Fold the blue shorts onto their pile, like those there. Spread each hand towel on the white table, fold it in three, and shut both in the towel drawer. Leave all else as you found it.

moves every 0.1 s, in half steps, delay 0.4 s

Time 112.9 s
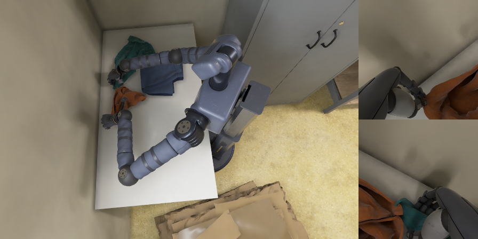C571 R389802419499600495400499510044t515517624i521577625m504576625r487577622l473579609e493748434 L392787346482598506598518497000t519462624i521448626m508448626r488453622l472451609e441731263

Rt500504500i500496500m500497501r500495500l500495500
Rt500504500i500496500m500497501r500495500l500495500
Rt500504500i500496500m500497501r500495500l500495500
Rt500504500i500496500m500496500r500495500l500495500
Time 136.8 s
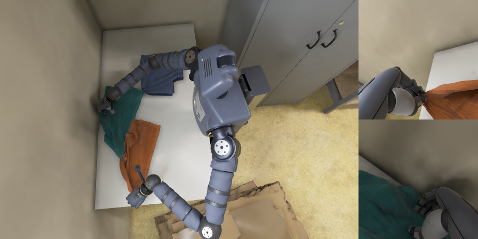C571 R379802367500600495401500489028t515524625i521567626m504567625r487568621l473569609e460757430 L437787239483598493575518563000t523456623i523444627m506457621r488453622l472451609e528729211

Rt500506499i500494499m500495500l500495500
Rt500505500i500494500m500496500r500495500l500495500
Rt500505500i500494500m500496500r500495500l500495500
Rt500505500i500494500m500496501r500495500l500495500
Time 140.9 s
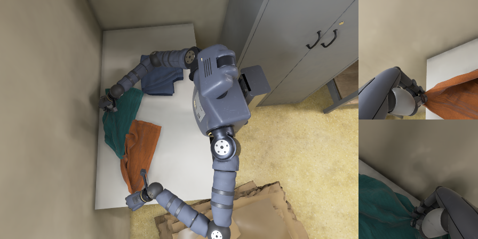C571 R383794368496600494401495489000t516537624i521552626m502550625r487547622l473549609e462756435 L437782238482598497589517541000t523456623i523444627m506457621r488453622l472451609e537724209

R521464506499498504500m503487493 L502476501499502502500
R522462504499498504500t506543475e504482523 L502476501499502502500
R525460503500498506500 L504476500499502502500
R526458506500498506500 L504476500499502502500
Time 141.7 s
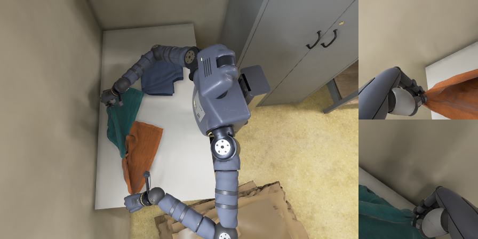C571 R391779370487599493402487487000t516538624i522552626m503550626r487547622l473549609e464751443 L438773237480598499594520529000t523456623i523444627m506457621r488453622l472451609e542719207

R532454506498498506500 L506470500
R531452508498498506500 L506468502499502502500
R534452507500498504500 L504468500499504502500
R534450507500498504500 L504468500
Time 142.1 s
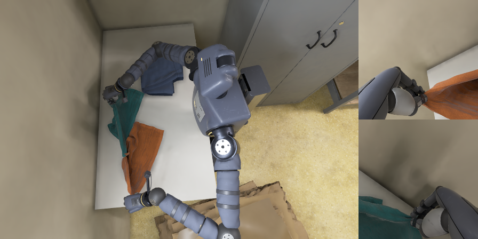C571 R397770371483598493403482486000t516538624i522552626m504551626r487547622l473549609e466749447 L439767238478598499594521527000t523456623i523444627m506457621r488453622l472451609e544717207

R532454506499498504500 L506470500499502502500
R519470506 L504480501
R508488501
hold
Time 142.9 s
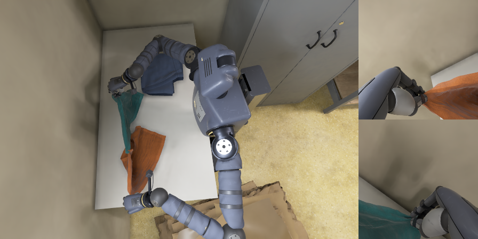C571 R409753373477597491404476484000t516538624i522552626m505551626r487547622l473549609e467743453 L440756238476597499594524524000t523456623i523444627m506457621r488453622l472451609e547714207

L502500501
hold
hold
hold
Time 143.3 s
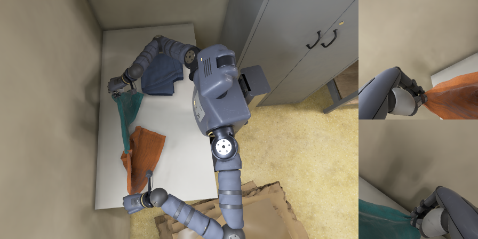C571 R408753373478597491404476484000t516538624i522552626m505551626r487547622l473549609e467743453 L440756238476597499594524524000t523456623i523444627m506457621r488453622l472451609e547714207

hold
hold
hold
hold
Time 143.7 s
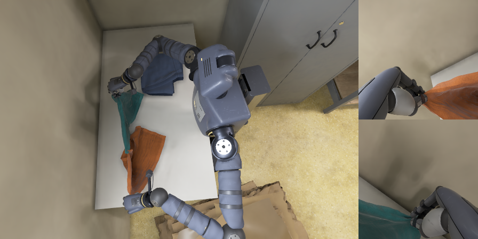C571 R408753373478597491404476484000t516538624i522552626m505551626r487547622l473549609e467743453 L440756238476597499594524524000t523456623i523444627m506457621r488453622l472451609e548714207

hold
hold
hold
hold
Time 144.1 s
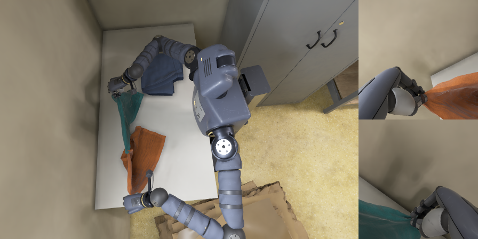C571 R408753373478597491404476484000t516538624i522552626m505551626r487547622l473549609e467743453 L440756238476597499594524524000t523456623i523444627m506457621r488453622l472451609e548714207

hold
hold
hold
R499494502e499490502 L500494500
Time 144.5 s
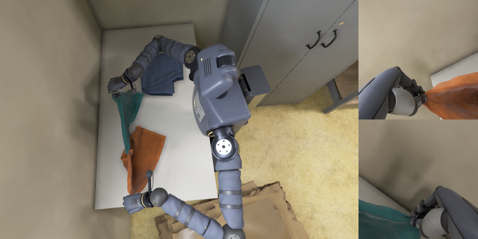C571 R408753373478597491404476484000t516538624i522552626m505551626r487547622l473549609e467743453 L440756238476597499594524524000t523456623i523444627m506457621r488453622l472451609e548714207

R500482500e499478502 L500480500e502478501
R502466501e499464502 L500464500e502462501
R502456501e500458500 L502456501e502456501
R502456501e500456500 L502456501e502456501
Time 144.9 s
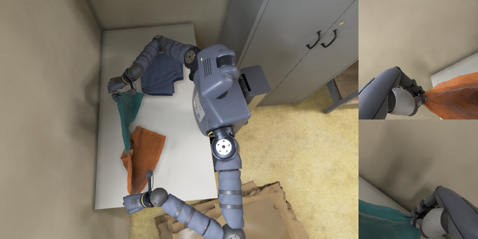C571 R408753373478597491404476484000t516538624i522552626m505551626r487547622l473549609e467743453 L440756238476597499594524524000t523456623i523444627m506457621r488453622l472451609e548714207

R500466500e502462501 L500464500e502460501
R500482500e502478501 L500480500e502478501
L500496500
hold
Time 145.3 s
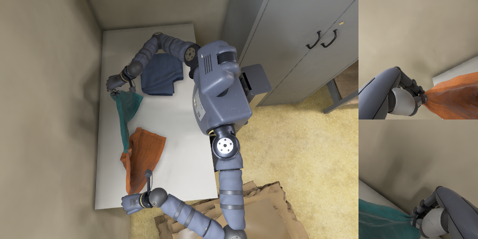C571 R408747373478597491404476484000t516538624i522552626m505551626r487547622l473549609e467737453 L440749238475597499594524524000t523456623i523444627m506457621r488453622l472451609e548708207

hold
hold
hold
hold
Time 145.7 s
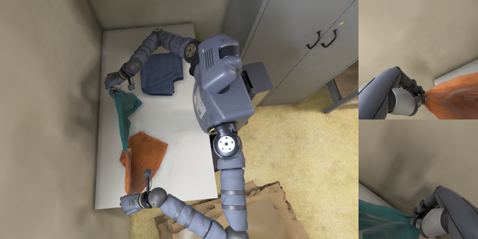C571 R408742373478597491404476484000t516538624i522552626m505551626r487547622l473549609e467731453 L441745238476597499594524524000t523456623i523444627m506457621r488453622l472451609e548702207

hold
hold
hold
hold
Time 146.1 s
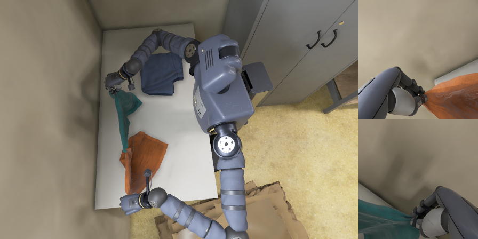C571 R408742373478597491404476484000t516538624i522552626m505551626r487547622l473549609e467731453 L440745238476597499594524524000t523456623i523444627m506457621r488453622l472451609e548702207

B495500500
B482500500
R504496501 B466500501
R511492504501500503500 B455500501
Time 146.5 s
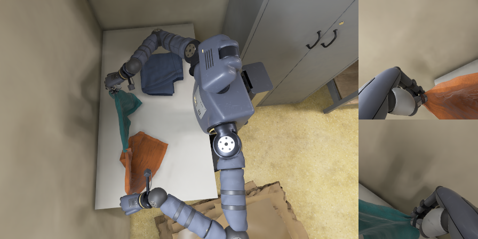C571 R408742373478597491404476484000t516538624i522552626m505551626r487547622l473549609e467731453 L440745238476597499594524524000t523456623i523444627m506457621r488453622l472451609e548702207

B451500501
B454500501
R496502499 B464500500
B481500500
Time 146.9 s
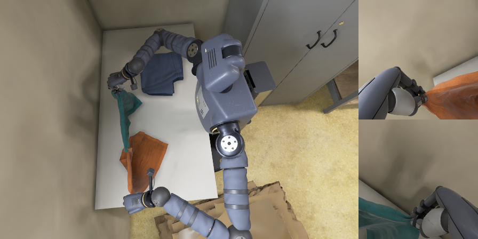C571 R414743374478597491404477484000t516538624i522552626m505551626r487547622l473549609e474731455 L446746239476597499594523524000t523456623i523444627m506457621r488453622l472451609e555702209

hold
hold
hold
hold
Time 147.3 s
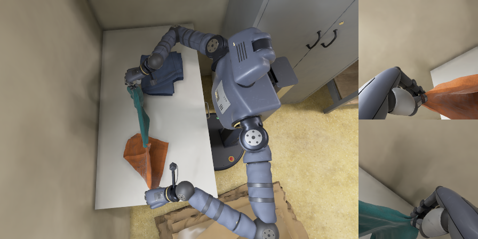C571 R435741379477597491405475483000t516538624i522552626m505551626r487547622l473549609e492731459 L468744244475597499594525524000t523456623i523444627m506457621r488453622l472451609e574702213

hold
hold
hold
hold
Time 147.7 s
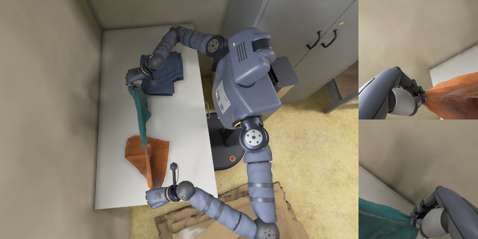C571 R434742379478597491404476483000t516538624i522552626m505551626r487547622l473549609e493731459 L467745244476597499594524524000t523456623i523444627m506457621r488453622l472451609e575702214

hold
hold
R511518500 L504510501
R519538497 L503524503500502500500
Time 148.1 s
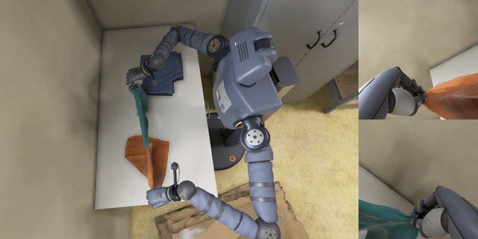C571 R435742379477597491404476483000t516538624i522552626m505551626r487547622l473549609e493731459 L468745244476597499594524524000t523456623i523444627m506457621r488453622l472451609e575702214

R523546496500502500500 L501530503
R522544498 L501528503500502500500
R522544498 L503530503
R522544498 L504530501500502500500
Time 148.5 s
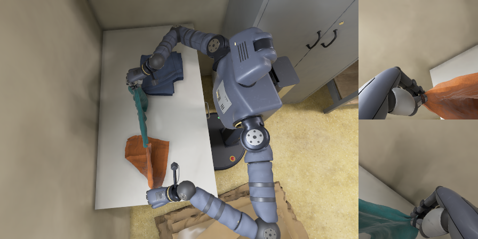C571 R436743379477597491404476483000t516538624i522552626m505551626r487547622l473549609e494732460 L468745244475597499594524524000t523456623i523444627m506457621r488453622l472451609e575703214

R521544495500502500500 L504532501
R521546495 L504532501500502500500
R521546495 L504532501
R523544496498502499500 L506532502502502501500
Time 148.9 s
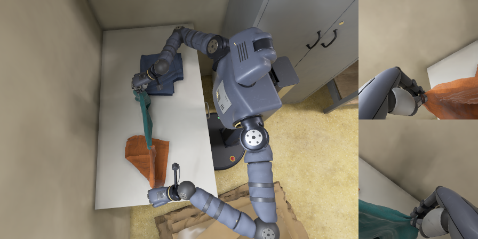C571 R440753379477597491404476484000t516538624i522552626m505551626r487547622l473549609e499736461 L468752245476597499594524523000t523456623i523444627m506457621r488453622l472451609e575704214

R523544496 L506532502
R520544497500502500500 L506532500500502500500
R521546495e517514500 L506534500
R521546495500502500500e515514500 L506534500
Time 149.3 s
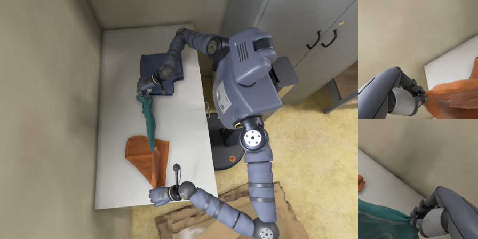C571 R445763378477597492404476485000t516538624i522552626m505551626r487547622l473549609e503740462 L469759245476597499595524522000t523456623i523444627m506457621r488453622l472451609e575705214

R521546495 L506536500
R521544495500502500500 L507536498
R523544496 L509536499500502500500
R523546496500502500500 L509536499
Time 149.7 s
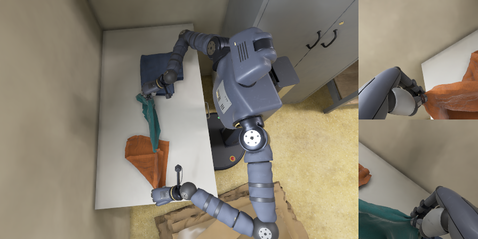C571 R450773377477597491404476486000t516538624i522552626m505551626r487547622l473549609e507743462 L470766245476597500595524521000t523456623i523444627m506458621r488453622l472451609e575707214

R521546495 L509538499
R519542497500502500500 L507536498
R512526498 L504522500
hold
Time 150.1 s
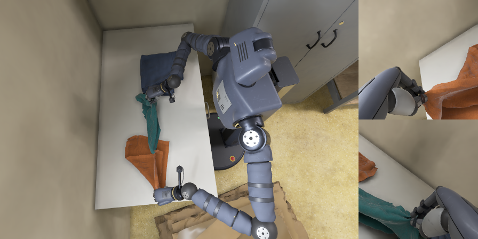C571 R454783376477597492404476488000t516538624i522552626m505551626r487547622l473549609e511747461 L471774245476597500595524520000t523456623i523444627m506458621r488453622l472451609e575709214

hold
hold
hold
hold
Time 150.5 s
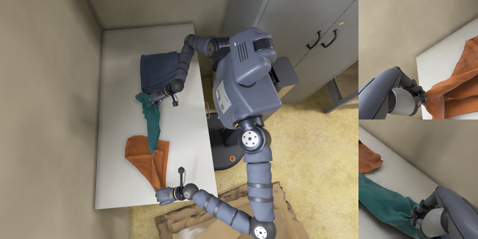C571 R458791375477597492404476489000t516538624i522552626m505551626r487547622l473549609e515751460 L473781245476597501595524520000t523456623i523444627m506458621r488453622l472451609e575711215

L498500499
hold
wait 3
Rt505538479i496476488m500488493r500502500l499502500
R500502500501500498500t502519491i498493496m500501497r500511501l498508501
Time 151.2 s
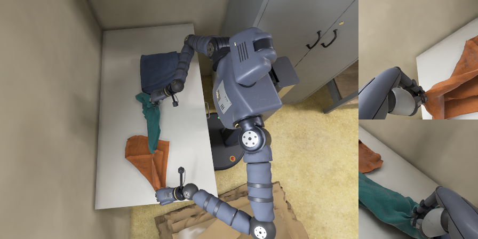C571 R458791375477597492403476489000t516538624i522552626m505551626r487547622l473549609e515751460 L473781245476597500595524520000t523456623i523444627m506458621r488453622l472451609e575711215

R500502500501500496500t500494499i499512499m500516500r499520501l499519501
Rt500479502i501520501m502518499r499519500l500521500
R500500500501500498500t499474503i500519500m502517499r501510499l501515499
R500502500500500496500t499484502i499516499m502511499r501508499l501508499
Rt500495500i499506499m501503500
R500502500501500498500t500501500i499502500
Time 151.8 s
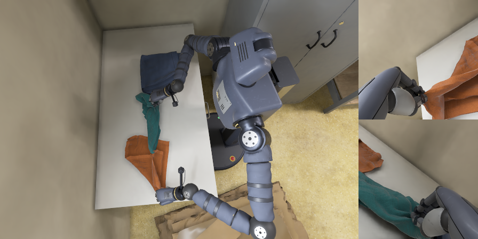C571 R458791375478597492403478489000t515544621i522553625m503556626r487557622l471557610e515751460 L473781245476597500595524520000t523456623i523444627m506458621r488453622l472451609e575711215

R500502500501500498500m500497501r500501500
R500502500500500496500
Ri500500501m500498500
R498500499501500498500
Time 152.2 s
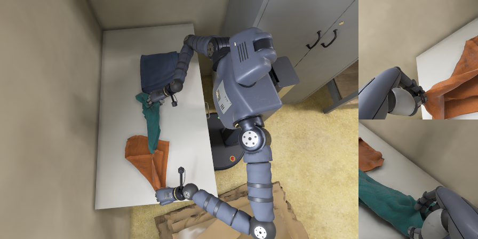C571 R458792375481598492403480489037t515521624i521572624m505574625r487570622l472573609e514751460 L473781245476597500595524520000t523456623i523444627m506458621r488453622l472451609e575711215

R498500499501500498500m500498499
R500500500
hold
hold
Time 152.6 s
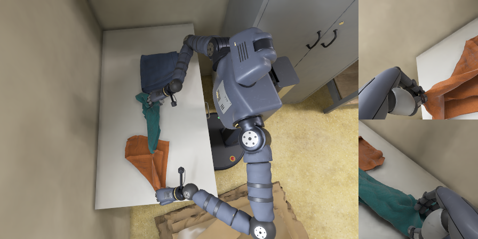C571 R458792375483598493402482489034t515522624i521571625m504572626r487572622l472573609e514751460 L473781245476597500595524520000t523456623i523444627m506458621r488453622l472451609e575711215

R500482500501500496500
R497464501500500494500e478484502
R492456503500500494500
R490460504500500494500m499500500
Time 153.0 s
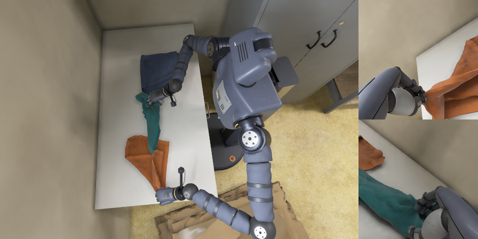C571 R458792375483598493402483489033t515522624i521571626m504570625r487572622l472573609e513751459 L473781245476597500595524520000t523456623i523444627m506458621r488453622l472451609e575711215

R490464504501500492500i500500499 L500498500
R486470507501500492500
R474472511501500492500m500501500
R461474517501500492500m501501500
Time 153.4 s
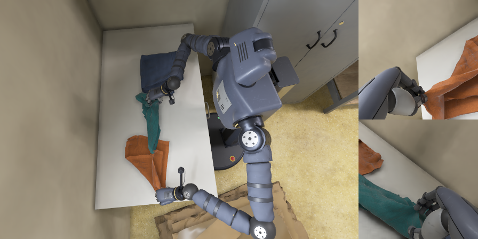C571 R457785375487599493402487489033t515522624i521571626m504570625r487572622l472573609e510748460 L473781245476597501595524520000t523456623i523444627m506458621r488453622l472451609e575711215

R448476522501500492500
R438480525501500492500
R428482530501500492500
R425484531500500494500
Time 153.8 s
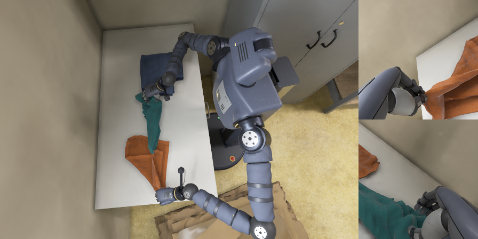C571 R453778377493600494401493489033t515522624i521571625m503571625r487571622l472573609e506745460 L473781245476597500595524520000t523456623i523444627m506458621r488453622l472451609e575711215

R453490520
R484496507
R500500500
hold
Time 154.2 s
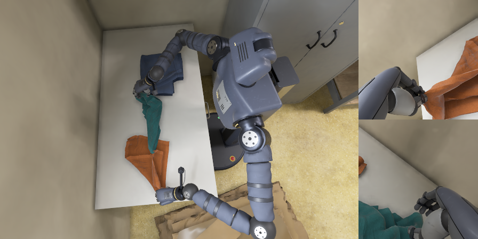C571 R439774383500600495401499489034t515522624i521571625m504571625r487572622l472573609e501740460 L473781245476597500595524520000t523456623i523444627m506458621r488453622l472451609e575711215

hold
hold
R500502500
hold
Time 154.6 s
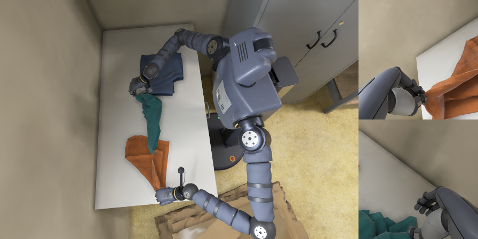C571 R435773385500600495401500489034t515522624i521571625m504571625r487571622l472573609e500739460 L473781245476597500595524520000t523456623i523444627m506458621r488453622l472451609e575711215

hold
hold
hold
R495512474501494496500
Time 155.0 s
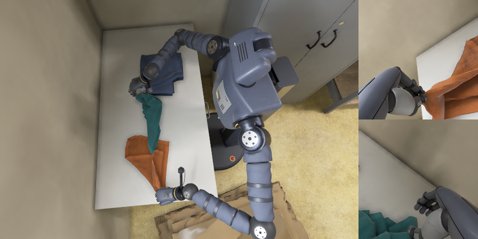C571 R435774385500600495401500489034t515522624i521571625m504571625r487571622l472573609e500739460 L473781245476597500595524520000t523456623i523444627m506458621r488453622l472451609e575711215

R493522448504486495500
R490526434503484497500
R490526434503484497500e470516450
R491526436503484497500
R492524439503484497500
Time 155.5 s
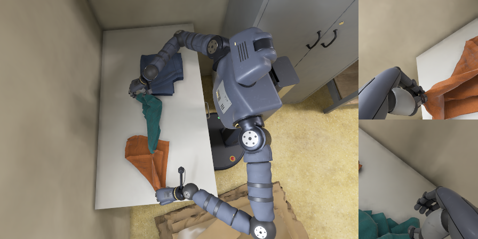C571 R435775381502600495401502485034t515522624i521571625m504571625r487571622l472573609e499740458 L473781245476597500595524520000t523456623i523444627m506458621r488453622l472451609e575711215

R493526437503484497500
R492524439503484497500
R495528459501486496500
R500528483501490498500
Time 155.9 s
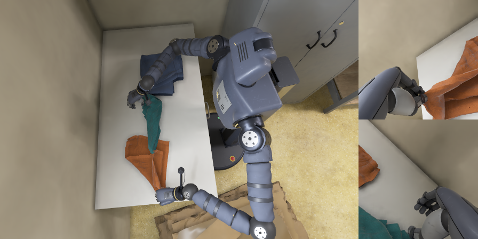C571 R433781367505600499404505474034t515522624i521571625m504571625r487572622l472573609e492744447 L473781245476597500595524520000t523456623i523444627m506458621r488453622l472451609e575711215

R505530493501494498500
R505530493503494499500
R503530493503494499500
R503530493501492498500
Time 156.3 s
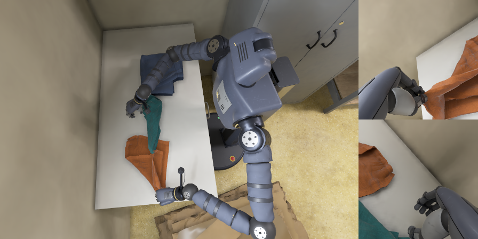C571 R431787357508600502407508463034t515522624i521571625m504571625r487572622l472573609e488747437 L473781245476597501595524520000t523456623i523444627m506458621r488453622l472451609e575711215

R503530493501492498500
R505530493503494499500
R511520500
R515508506
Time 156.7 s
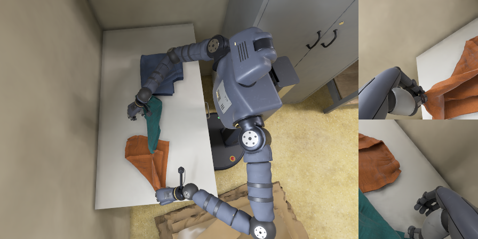C571 R432793355509600504409510459034t515522624i521571625m504571625r487571622l472573609e489749435 L473781245476597500595524520000t523456623i523444627m506458621r488453622l472451609e575711215

R518502509
R517502511
R518504509
R516506508
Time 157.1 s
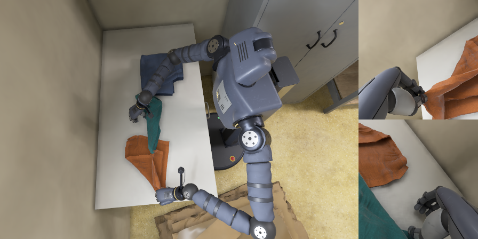C571 R434799355510599505411511456034t515522624i521571625m504571625r487571622l472573609e490751434 L473781245476597500595524520000t523456623i523444627m506458621r488453622l472451609e575711215

R512506507
R507508505
R506510502
R506510502
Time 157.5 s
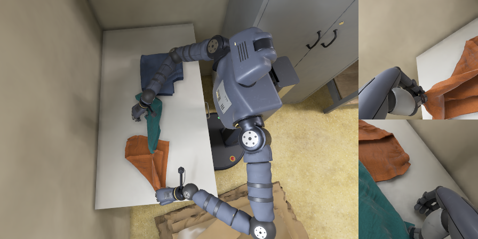C571 R438799357510599505411511456033t515523624i521571625m504571625r487571622l472573609e492751437 L473781245476597500595524520000t523456623i523444627m506458621r488453622l472451609e575711215

R506510502
R506510502
R504508501
hold
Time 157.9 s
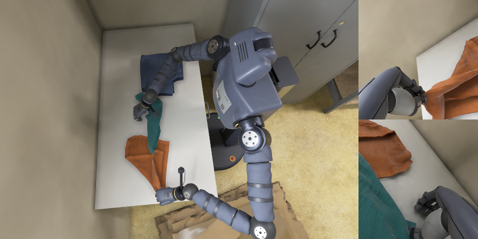C571 R439801358510599505411511456033t515523624i521571625m504571625r487571622l472573609e493752438 L473781245476597500595524520000t523456623i523444627m506458621r488453622l472451609e575711215

hold
Rt501498500
R502504501t501497501
R504500501
R504498501
R502496501
R502496501
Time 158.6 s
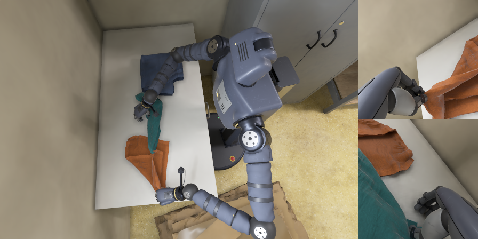C571 R440802358510599505411511456032t515524624i521571625m504571625r487571622l472573609e494752438 L473781245476597500595524520000t523456623i523444627m506458621r488453622l472451609e575711215

R506498500
R508500501
R511500500
R508502501
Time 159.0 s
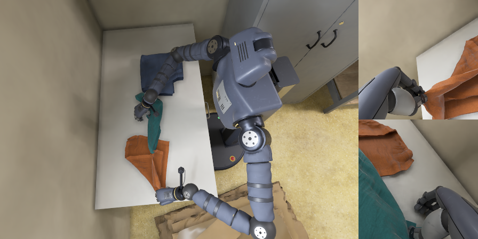C571 R440801358510599505411511456034t515522625i521571625m504571625r487571622l472573609e494752439 L473781245476597501595524520000t523456623i523444627m506458621r488453622l472451609e575711215

R504506500
R500508500
R500510500
R502510501t500500499
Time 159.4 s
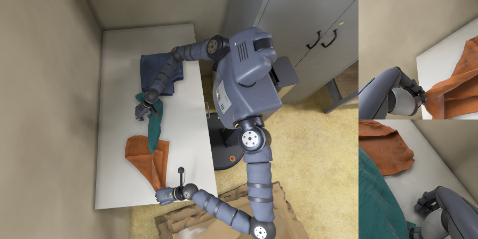C571 R442801358510599505411511456034t515522625i521571625m504571625r487571622l472573609e494752439 L473781245476597500595524520000t523456623i523444627m506458621r488453622l472451609e575711215

R502508501
Rt500501499
Rt500501500i500500501
hold
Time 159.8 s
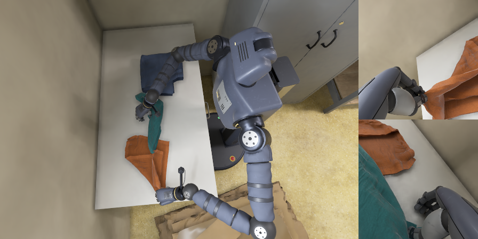C571 R442802358510599505411511456035t515521625i521571625m504571625r487571622l472573609e495753439 L473781245476597500595524520000t523456623i523444627m506458621r488453622l472451609e575711215

Rt500504500i500497500m500496500r500495500l500495500
R503508503i500495500
R507508505t500504500m500496500r500495500l500495500
R507508505t500504500i500496500m500495500r500495500l500495500
R507508505i500496500r500495500l500495500e499496508
R507506505t500503500i500496500m500495500r500495500l500495500
R507506505t501503500i500496500m500495500r500495500l500495500
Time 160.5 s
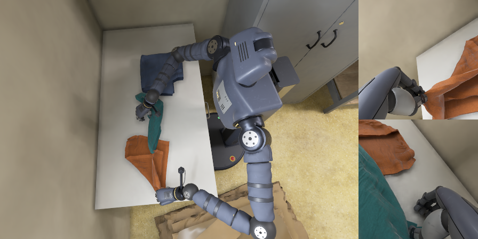C571 R443802358509599505411510456029t515523624i521568625m504568625r487567622l472569609e495753439 L473781245476597501595524520000t523456623i523444627m506458621r488453622l472451609e575711215

R505506504t500503501i500495500m500495500r500495500l500495500
R505506504i500495500m500495500r500495500l500495500
R507506505t500503501i500495500m500495500r500495500l500494500
R507506505t500504500i500495500m500495500r500495500l500494500
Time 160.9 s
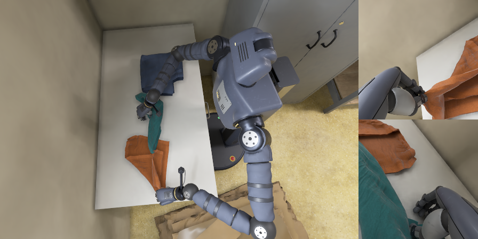C571 R444802359510599505411511456020t515528624i521563625m504563625r487562622l472563609e495752441 L473781245476597501595524520000t523456623i523444627m506458621r488453622l472451609e575711215

R507508505t500504500i500495500m500495500r500495500l500494500
Rt500504500i500495500m500495500r500495500l500494500
Ri500495500m500495500r500494500l500495500
Rt500504500i500494499m500495500
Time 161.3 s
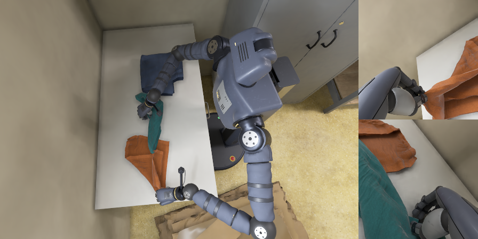C571 R445802359510599505411511456009t515533624i521558625m504556625r487555622l472557609e495752441 L473781245476597501595524520000t523456623i523444627m506458621r488453622l472451609e575711215

R501508503t500505500i500492498m500495500
R501508503t501502499i500496498m500499499
Rt502519493i499487495m500494496
Rt505535483i497479490m501489493
